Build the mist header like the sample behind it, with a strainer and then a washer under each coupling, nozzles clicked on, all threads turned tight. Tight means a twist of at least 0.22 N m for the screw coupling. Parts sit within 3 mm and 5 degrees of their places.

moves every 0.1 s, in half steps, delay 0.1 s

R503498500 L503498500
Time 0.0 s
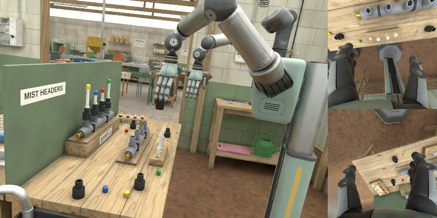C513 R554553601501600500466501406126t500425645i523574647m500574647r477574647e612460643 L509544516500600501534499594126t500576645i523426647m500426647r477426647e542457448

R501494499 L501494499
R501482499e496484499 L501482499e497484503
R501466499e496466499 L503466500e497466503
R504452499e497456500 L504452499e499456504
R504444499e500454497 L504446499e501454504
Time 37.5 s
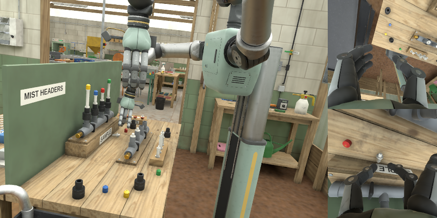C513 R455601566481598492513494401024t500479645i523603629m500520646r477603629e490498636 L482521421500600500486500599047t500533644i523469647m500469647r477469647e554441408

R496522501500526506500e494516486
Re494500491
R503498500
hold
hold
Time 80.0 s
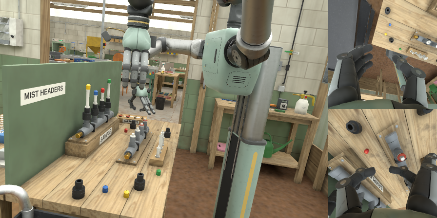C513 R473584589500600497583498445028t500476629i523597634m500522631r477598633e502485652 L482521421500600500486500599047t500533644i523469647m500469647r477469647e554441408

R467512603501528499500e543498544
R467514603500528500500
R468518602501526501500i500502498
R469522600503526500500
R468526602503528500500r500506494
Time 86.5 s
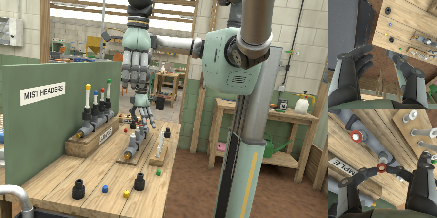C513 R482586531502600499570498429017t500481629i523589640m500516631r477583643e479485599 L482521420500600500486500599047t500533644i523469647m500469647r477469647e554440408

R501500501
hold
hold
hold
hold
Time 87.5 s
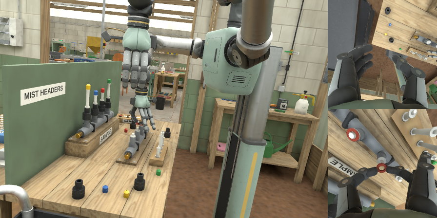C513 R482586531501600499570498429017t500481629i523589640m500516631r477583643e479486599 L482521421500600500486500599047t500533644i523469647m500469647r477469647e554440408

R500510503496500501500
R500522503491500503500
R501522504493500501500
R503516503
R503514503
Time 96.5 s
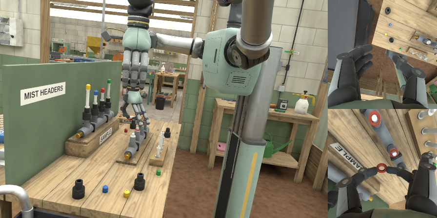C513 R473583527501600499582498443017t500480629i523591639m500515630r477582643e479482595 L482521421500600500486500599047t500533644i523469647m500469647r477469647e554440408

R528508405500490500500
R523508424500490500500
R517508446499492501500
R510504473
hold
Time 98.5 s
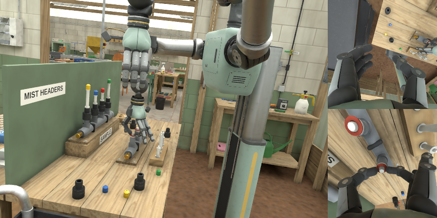C513 R479594509498600498586501450018t500480629i523591639m500515630r477582643e480491577 L482521421500600500486500599047t500533644i523469647m500469647r477469647e554440408

R501500501500502500500t500502499m500498499 L487512504500458500500
Rt500501500m500499500 L472532505500418500500
R500500503500502500500t500499500m500501500 L458560505499402501500
R500500503500504500500 L449582508499400501500
R501500501500504500500t500498500m500502500 L449592508500404500500
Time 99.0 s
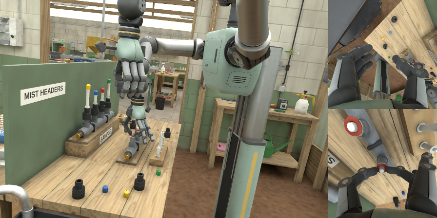C513 R479594509498600498585501448019t500480629i523591639m500516630r477582643e480491577 L473533421500600500428500569047t500533644i523469647m500469647r477469647e545447408

R503494503t500498500m500502500 L450596507500406500500
R503472503500502500500t500494500i500501499m500506500r500501499e499480499 L452596505499410501500
R503448509t500492500i500506495m500509500r500511494e497464508 L455596508499412501500e440554519
R501434533500500500500t500489501i500507495m500511500r500514492e495452532 L456596510499414501500
R497426559t500491500i500509493m500510500r500513491e497430554 L456598507499414501500e445578518
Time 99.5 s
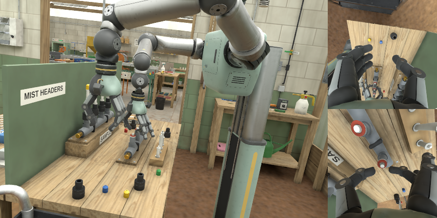C513 R478585512498600498584501446034t500473629i523595636m500525630r477591638e479484581 L459560422501600500400501491047t500533644i523469647m500469647r477469647e528462412

R496432579i500507494r500508494e499432571 L458598508499414501500e452590517
R496442590501498499500i500505496r500506494e504450583 L462600507499412501500e452586525
R495452595r500508493e508464591 L466600505499410501500e454580531
R493454599r500504497e513470596 L469598505499410501500
R495458600i500501499e520468595 L479580504500426503500
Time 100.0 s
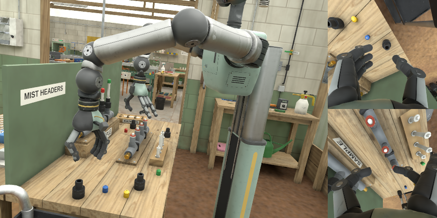C513 R476570536498600498585501447047t500467629i523602630m500531630r477600632e481470605 L448588423501600500439500420047t500533644i523469647m500469647r477469647e516484419

R495462600501498499500r500503497e529454587 L489554503500446503500
R496464602e536456585 L499526501500470500500
R496466602e539474588 L501506504500490500500
R496468605501500499500e543486589
R493470605e547492585
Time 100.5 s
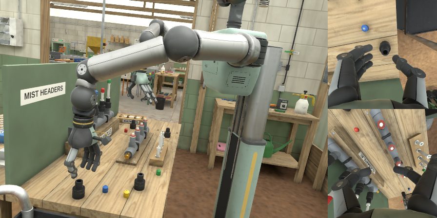C513 R475560563499600499586500448047t500467629i523603629m500531630r477603629e491461630 L447596423500600500462500407047t500533644i523469647m500469647r477469647e514491422

R493472605e552498581
R493472602e556500580
R495474603
R495476603503498500500 L503498500
R495478603e557502556
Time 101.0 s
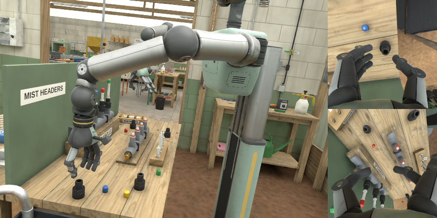C513 R473554591499600499586500449047t500467629i523603629m500531630r477603629e508462653 L447596423500600500462500408047t500533644i523469647m500469647r477469647e514491422

R495478606e562494549
R495482603
R495486600503500500500
R496492585
R498498561
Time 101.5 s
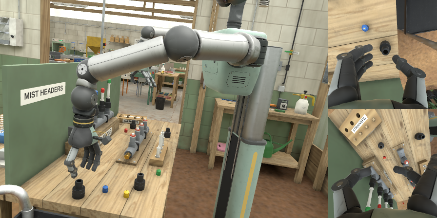C513 R471550618500600499586500449047t500467629i523603629m500531630r477603629e524466667 L447596423500600500462500408047t500533644i523469647m500469647r477469647e514491422

R500500528
R501498507501500499500
hold
R503498497
hold
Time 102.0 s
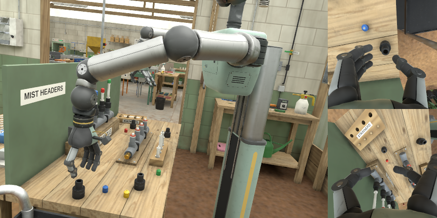C513 R470550621500600500586500449047t500467629i523603629m500531630r477603629e525467668 L446596423500600500462500408047t500533644i523469647m500469647r477469647e514491422

hold
hold
L503496500
hold
L503498500
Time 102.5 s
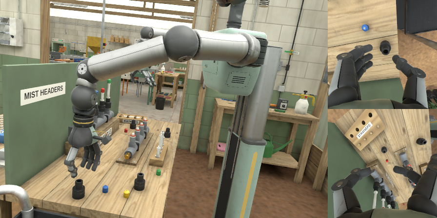C513 R470550622500600500586500449047t500467629i523603629m500531630r477603629e525467668 L446596423500600500462500408047t500533644i523469647m500469647r477469647e514491422

hold
hold
L499524493
L496550487
L497568489
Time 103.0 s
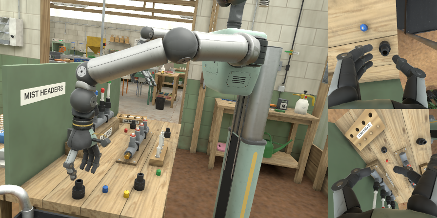C513 R470550622500600500586500449047t500467629i523603629m500531630r477603629e525467668 L446601422500600500462500408047t500533644i523469647m500469647r477469647e512495424

L499570496
L503552500
L503532500500500503500
L503514500
hold
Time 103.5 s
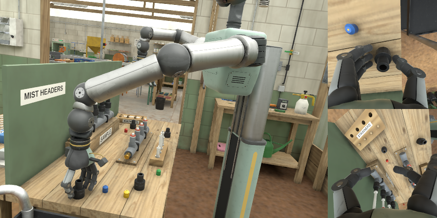C513 R470550622500600500586500449047t500467629i523603629m500531630r477603629e525467668 L445614422500600500462500408047t500533644i523469647m500469647r477469647e511503428

hold
hold
Lt500499500i500502500m500502500r500502500
L503498500500498500500t500495500i500505500m500505500r500505500
L503498500500496500500t500492500i500509500m500509500r500509500
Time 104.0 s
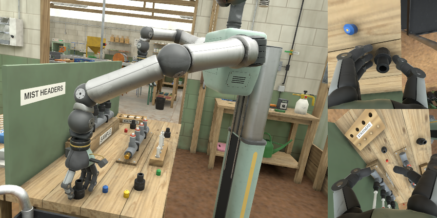C513 R470550622500600500586500449047t500467629i523603629m500531630r477603629e525467668 L445614421499600500462500407044t500532645i523471647m500471647r477471647e511503428

L503498500500496500500t500490500i500505500m500505500r500505500
L503498500500496500500t500496500i500505500m500505500r500505500
Lt500495499i500503499m500504499r500503499
L506498500500498500500t500482493i500510497m500513496r500510497
L504494501500496500500t500469485i500516494m500520493r500516494
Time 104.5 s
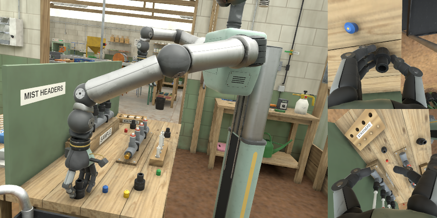C513 R470550622500600500586500449047t500467629i523603629m500531630r477603629e525467668 L445614422500600500465500406033t500525644i523479646m500475647r477479646e511503428

L506474506500488500500t500467483i500516494m500523492r500516494
L508450514500480500500t500469485i500515495m500529490r500513496
L517438534500472500500t500473487m500531489r500506499
L524434555501466499500t500478491i500513496m500529490r500500501
L530438571501464499500t500484495i500510497m500526492r500496502
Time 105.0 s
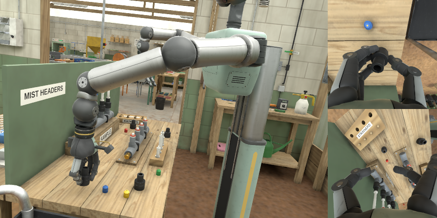C513 R470550621500600500586500449047t500467629i523603629m500531630r477603629e525467668 L448602429500600500485500401031t500520642i523483645m500472647r477492642e515496421

L536444580501464499500e516474482
L537450587501464501500i500509497m500525492e507476487
L537454589503466500500e501482496
L539458591501466499500i500507498m500523493r500500499e493480507
L540460592501466499500t500485495i500505499m500521494r500499501e486468514
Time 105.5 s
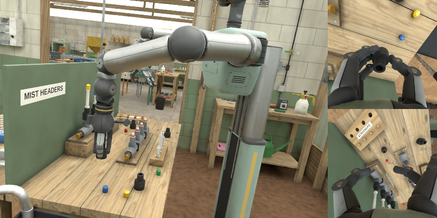C513 R470550622500600500586500449047t500467629i523603629m500531630r477603629e525467668 L457589453499600501518501402031t500522644i523484645m500473647r477489643e517490418

Re496492496 L540462595503466500500t500490497i500503499m500518495r500497501e484466521
L542466594501466499500m500519495e479468524
L542468594501466499500t500488496r500499500e474470534
L542470597503466500500i500504499e471470542
L540474592503464500500t500488496i500503499e471474545
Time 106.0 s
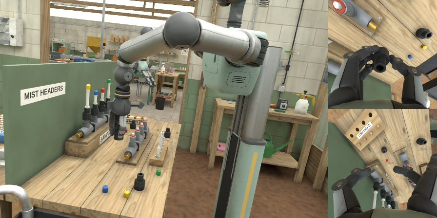C513 R470550622500600500586500449047t500467629i523603629m500531630r477603629e525467667 L468580479498600502548503412032t500523644i523484645m500473647r477487644e512481425

L539474594501464501500e470482549
L540480592500464500500e467484558
L537484584501464499500e470482558
L531492568503466500500e477490545
L525498551501470501500t500489496m500518495r500499500
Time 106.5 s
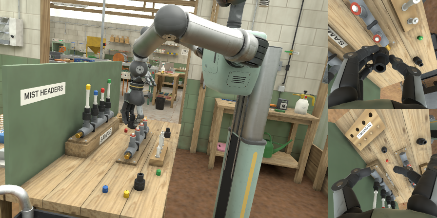C513 R470550622500600500586500449047t500467629i523603629m500531630r477603629e525466667 L477575503497600502574504433032t500523644i523484645m500473647r477487644e504476438

L514500526501482501500
L506500506
hold
Lt500487496r500501500
Lt500486495i500505499m500520494r500502500
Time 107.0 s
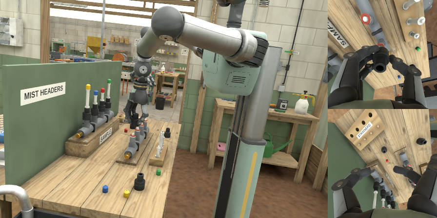C513 R470550621500600500586500449047t500467629i523603629m500531630r477603629e525466667 L478575507496600502579505439032t500523644i523484645m500473647r477486644e503476441

hold
hold
L501500499
Lt500488496i500503498m500519494
hold
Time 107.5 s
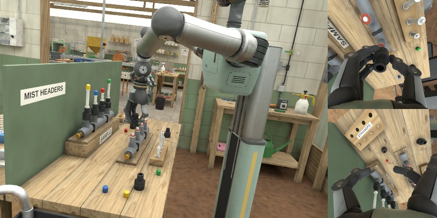C513 R470550622500600500586500449047t500467629i523603629m500531630r477603629e525466667 L478576507496600502579505439032t500523644i523484645m500473647r477488644e503477441

L503498497t500489497i500503499m500518495r500499501
hold
L499512499
L496540501
R503498497 L494552503t500489497i500502500m500516496r500499500
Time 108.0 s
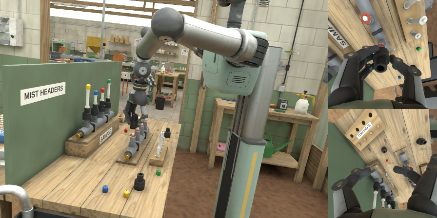C513 R470550622500600500586500449047t500467629i523603629m500531630r477603629e525466667 L477580507496600502579505439032t500524645i523484645m500474647r477487645e502479442

L497542500t500490497i500501500m500514496
L501526499t500491497
L504516499t500492498r500499500
L504512499m500516496r500499500
L503510497
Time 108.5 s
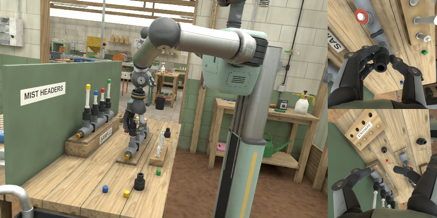C513 R470550622500600500586500449047t500467629i523603629m500531630r477603629e525466667 L477588507496600502579505439032t500524645i523484645m500474647r477486645e501484443

L503512497i500501500
L503514497m500513496r500499500
L501510499t500492498m500512497
Lm500514496
L503500497t500494499m500512497
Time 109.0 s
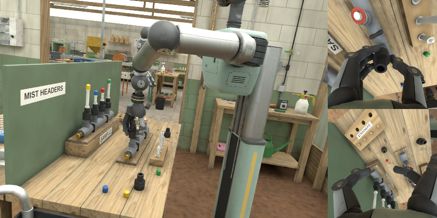C513 R470550622500600500586500449047t500467629i523603629m500531630r477603629e525466667 L477590507496600502579505439032t500524645i523484645m500474647r477485645e501486443

Lt500495499i500499500r500499501
Lt500497499i500498500m500509498r500497501
L503500497500512500500t500496499r500498501e499494504
L503500497500534500500m500510498
L501500496500560500500t500493498i500501500m500512497r500501500
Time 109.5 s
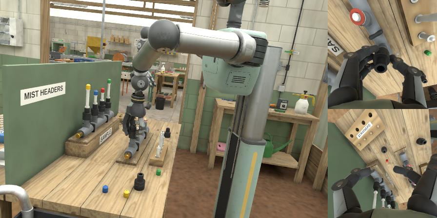C513 R470550622500600500586500449047t500467629i523603629m500531630r477603629e525466667 L477590507496600503571505430033t500525645i523483645m500474647r477483646e501485443

L500500497500584500500t500490497i500503499m500514496r500503499e499480504
L500500497500598500500t500489497
L500500497500602500500t500490497e496474516
L499500499500602500500i500502500m500513497
L499500499501604501500t500493498i500501500m500512497
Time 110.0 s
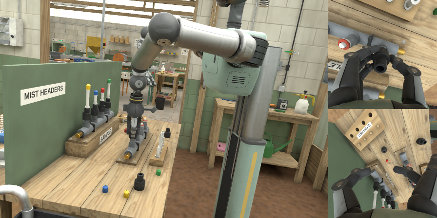C513 R470550622500600500586500449047t500467629i523603629m500531630r477603629e525466667 L476591507499600504492504400032t500524645i523485645m500474647r477485645e500479446

L499500499503604500500t500494498i500500501m500511497r500499500e496476524
L500500500501602499500
L499500501500602500500t500493498i500501500
L501500501501600501500t500495498i500500499m500513497e494474537
L501500501501604501500t500495499r500499501e494480534
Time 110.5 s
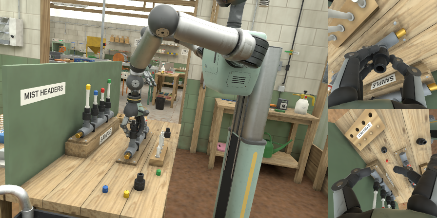C513 R470550622500600500586500449047t500467629i523603629m500531630r477603629e525467667 L475591508504600503414505449032t500524645i523484646m500474647r477484645e499472453

L501500501500604500500t500494499m500514497e494494525
L501500501500602500500t500493498i500501500e494508517
L501500501501600501500t500491497i500502500m500515496r500502499
L503500503503604500500t500490497r500503499e496502518
L504500501501604499500m500513497
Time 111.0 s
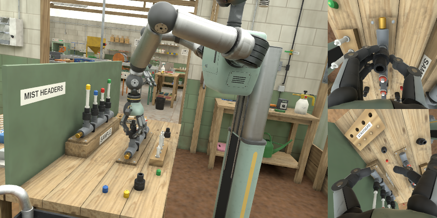C513 R470550622500600500586500449047t500467629i523603629m500531630r477603629e525466667 L476591508505600499409505542032t500524645i523485645m500474647r477485645e498471458

L504500501500602500500t500491498r500501500e497498517
L506500500501604501500t500492498i500501500e498498510
L507500499503602500500t500493498m500512497r500499500e499500507
L507500499503602500500t500494498i500499500r500498500e499500507
L507500499500602500500t500495499m500511497e499502507
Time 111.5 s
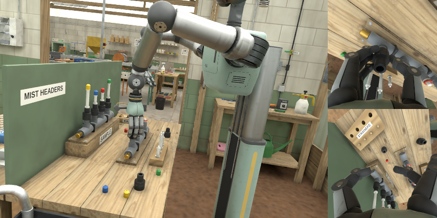C513 R470550622500600500586500449047t500467629i523603629m500531630r477603629e525466667 L476591509502600496483505598032t500524645i523484645m500474647r477485645e498469460

L507500499500602500500t500496499e500500503
L506500497503602500500t500494498m500513497e500508492
L507500496503602500500t500493498i500502500m500515496r500501500
L507502496503602500500t500491498
L506500494500602500500m500516496
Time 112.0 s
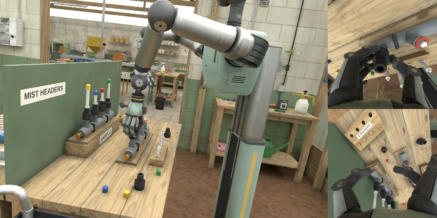C513 R470550621500600500586500449047t500467629i523603629m500531630r477603629e525466667 L477591508497600496570505571032t500524645i523484646m500474647r477485645e498467460

L506500494500582500500m500513497
L504500496501540499500t500493498i500501500m500512497
Lt500495498i500500499r500499500
L504500499500500500500t500496499i500499500m500511498r500498501
Lt500497499i500498500m500510498
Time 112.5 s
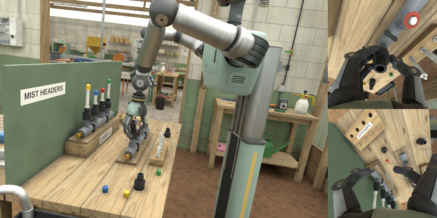C513 R470550622500600500586500449047t500467629i523603629m500531630r477603629e525466667 L477591508496600497591505540033t500524645i523484645m500474647r477484645e499465461

L506500497t500495499i500499501m500511498
L503500497501498499500t500498499i500501500m500506499r500500499
L503500497501494496500t500501500i500501500m500501500r500501499
L500500497501492496500i500500499m500499500r500500499
L500502497503492497500r500499500
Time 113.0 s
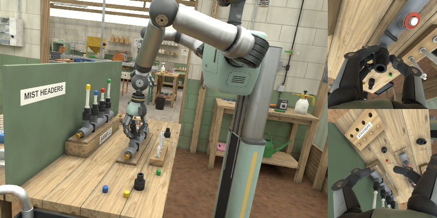C513 R470550622500600500586500449047t500467629i523603629m500531630r477603629e525466667 L477591508498600498590503543035t500525645i523484646m500473648r477484645e499465461

L497500497503490497500t500501500i500498500m500499500
L497498497503488497500t500502500m500499500r500498501
L497498497503482497500t500505500i500494501m500495500r500494501
L499498499501470499500t500509499i500488501m500493499r500487501
L501498499500448500500t500509499i500488501m500495499
